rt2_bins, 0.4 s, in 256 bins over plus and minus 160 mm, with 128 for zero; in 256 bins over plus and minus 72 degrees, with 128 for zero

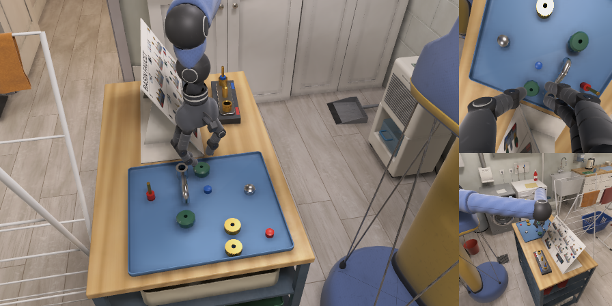R 696 -276 111, -1 0 -100, 98 18 -1, 32, tips 0 -28 177, 15 27 178, -15 27 178. Camera 881 475 837, -24 -68 -69, -94 34 0

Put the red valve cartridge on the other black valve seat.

0 198 139 124 128 128 129 201 128 128 128 128 128 128 128 128 128
